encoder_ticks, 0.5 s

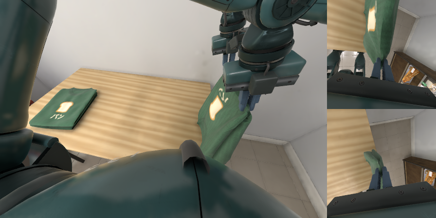R joints 115 15 -111 66 -75 101 -135, 547 -148 352, 0 -31 -95, 1 -95 31, 7. L joints 127 0 -102 94 128 -58 86, 336 -156 366, 1 -33 -94, 1 -94 33, 7. Torso joints 454. Base. Head 12 50. Camera 105 16 578, 63 13 -77, 21 -98 0
3358,2214,787,2804,1197,3199,517,7,3497,2042,887,3117,3510,1383,3032,7,454,0,0,2048,2185,2617

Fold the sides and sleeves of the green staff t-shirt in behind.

3314,2180,783,2806,1184,3162,558,7,3481,2082,835,3201,3469,1452,3047,6,455,0,0,2048,2183,2615
